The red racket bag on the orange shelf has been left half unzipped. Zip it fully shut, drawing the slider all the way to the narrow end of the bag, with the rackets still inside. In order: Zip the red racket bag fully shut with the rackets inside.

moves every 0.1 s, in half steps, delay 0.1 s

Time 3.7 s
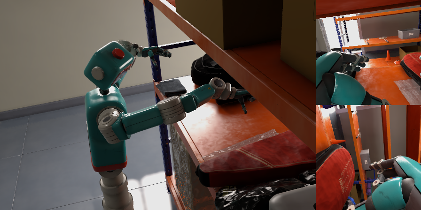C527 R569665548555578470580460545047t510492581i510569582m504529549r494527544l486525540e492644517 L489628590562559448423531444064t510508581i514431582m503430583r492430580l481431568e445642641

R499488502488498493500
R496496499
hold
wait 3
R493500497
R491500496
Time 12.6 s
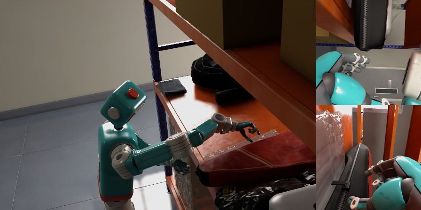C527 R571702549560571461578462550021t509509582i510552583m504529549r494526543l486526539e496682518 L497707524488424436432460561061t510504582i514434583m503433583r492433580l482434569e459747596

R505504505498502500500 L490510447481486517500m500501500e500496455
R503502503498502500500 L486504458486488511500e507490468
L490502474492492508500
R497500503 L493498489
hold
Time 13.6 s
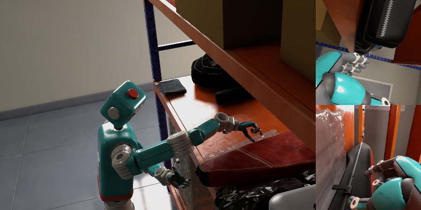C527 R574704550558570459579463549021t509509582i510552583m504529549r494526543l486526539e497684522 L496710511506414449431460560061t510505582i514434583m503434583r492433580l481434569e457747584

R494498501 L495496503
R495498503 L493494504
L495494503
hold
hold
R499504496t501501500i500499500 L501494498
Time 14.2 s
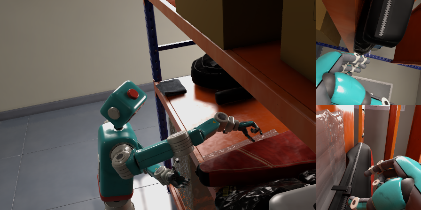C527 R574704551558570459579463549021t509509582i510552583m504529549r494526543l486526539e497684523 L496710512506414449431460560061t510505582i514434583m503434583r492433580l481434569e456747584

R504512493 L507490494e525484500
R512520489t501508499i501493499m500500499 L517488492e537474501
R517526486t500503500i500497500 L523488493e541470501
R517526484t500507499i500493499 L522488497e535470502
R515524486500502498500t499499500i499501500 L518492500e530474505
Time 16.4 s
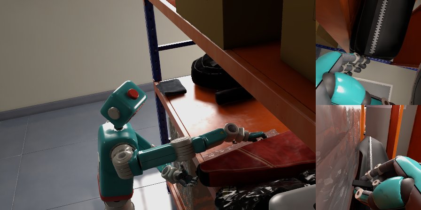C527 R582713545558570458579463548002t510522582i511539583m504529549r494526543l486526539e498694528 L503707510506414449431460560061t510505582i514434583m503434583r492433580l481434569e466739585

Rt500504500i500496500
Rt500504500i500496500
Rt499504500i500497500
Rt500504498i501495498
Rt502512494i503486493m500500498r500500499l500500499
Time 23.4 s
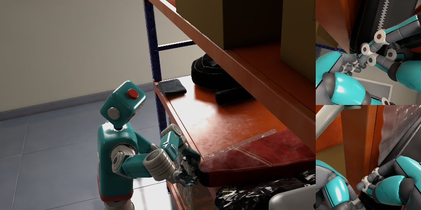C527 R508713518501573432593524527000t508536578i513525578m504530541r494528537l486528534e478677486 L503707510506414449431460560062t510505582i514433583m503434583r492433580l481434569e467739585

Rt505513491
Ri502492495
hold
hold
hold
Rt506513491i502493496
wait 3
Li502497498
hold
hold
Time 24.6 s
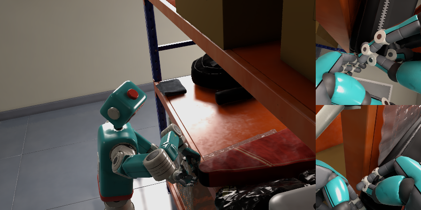C527 R508713518501573432593524527000t508537577i513526578m504530541r494528537l486528534e478677486 L503707510506414449431459560061t510505582i514435583m503434583r492433580l481434569e467739585

hold
Rt505511493i501495497 Li502495499
Rt502504498i500498499 Li501494499
Rt500499500i500501500
Rt499497500i499503500
Rt499495500i498504500
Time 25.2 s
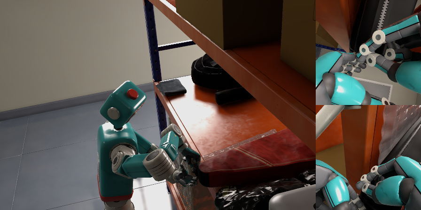C527 R508713518501573432593524527000t507535578i513527579m504530541r494528537l486528534e478677486 L503707510506414449431460560062t510505582i514433582m503434583r492433580l481434569e467739585

Rt501489503i498515503m500499502r500499503l500500502
Rt503486504i497521504m500500504l500499503
Rt503484505i496525504m500499505r500498503l501498503
Rt504488503i498515502m500498504r500500504l501498503
Rt502493501i500502501m500500504 Li501500500
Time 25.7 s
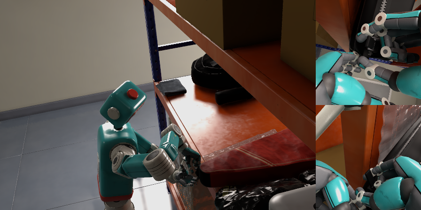C527 R508713518501573432593524527008t509521581i509549582m504529546r494526541l486526537e478677486 L503707510506414449431460560063t510505582i514430582m503434583r492433580l481434569e467739585

Ri501496501m500500502l500500502 Li501501501
hold
R497498503t500492500i500504500m500500501 Li500501501
R496494507 L492498502
R495486515t500495501i500504500 L488498501t500501500m500499500
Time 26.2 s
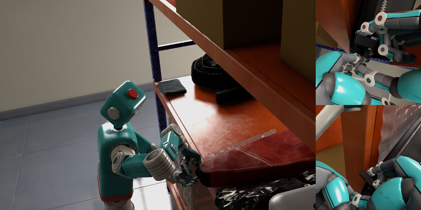C527 R508713518501573432593524527017t510513582i510550583m504529549r494527543l486526539e478677486 L503707510506414449431460560062t510505582i515432582m503434583r492433580l481434569e467739585

R498476525t500492500i500507500 L480500501i499501500e503500503
R498468535t500496500i500504500 L472500503t500502500i499500500m500498500r500498500l500498499e502502508
R501462541t500490500i500510500 L465504508e497506515
R503462540t500496500i500504500 L456508514t500502500i500498500m500498500r500498500l500498499e497506521
R507464537t500490499i500510499 L458512520e503504528
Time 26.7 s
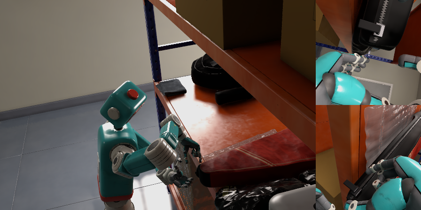C527 R509706526501573432593524527032t510502582i510560583m504529549r494527543l486526539e480671492 L497709510506414449431460560064t510507582i514431582m503432583r492431580l481432568e466740587

R508468533t500494500i500505500 L464512521r500499500e504500528
R507476523t500492499i500507499 L475510516m500499500
R503484514 L482504510
R500492508
R499496504 L495498503
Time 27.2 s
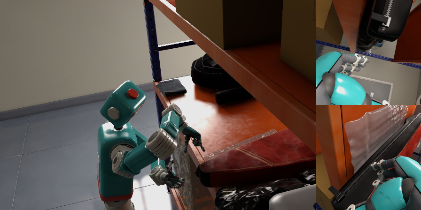C527 R511699532501573432593524527046t510492581i510569582m504529549r494527543l486526539e481667499 L490711514506414449431459560064t510508581i514432583m503430583r492430580l481432568e466741592

hold
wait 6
R499500502
hold
R498498500
hold
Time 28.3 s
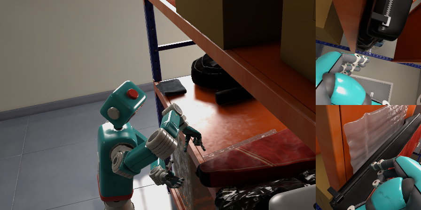C527 R511699533501573432593524527047t510492581i510569582m504529549r494527543l486526539e481667500 L490711514506414449431460560064t510508581i514432582m503430583r492430580l481432568e465741593

hold
hold
hold
hold
hold
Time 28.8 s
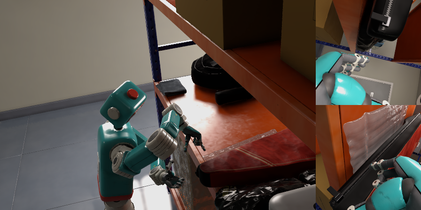C527 R511699532501573432593524527047t510492581i510569582m504529549r494527543l486526539e481667500 L490711514506414449431460560064t510508581i514432582m503430583r492430580l481432568e465741593

done
